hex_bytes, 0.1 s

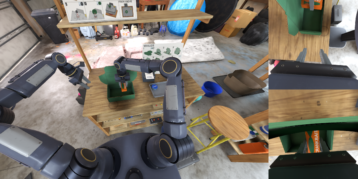R -89 571 491, -1 100 0, 98 1 19, 40. L -328 480 421, 34 94 6, 19 0 -98, 46. Base. Head -12 52. Camera 1560, 0 79 62, 100 0 0

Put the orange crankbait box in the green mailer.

7F77CF816800800800B4E7FA7FD800800800800949800800800800800
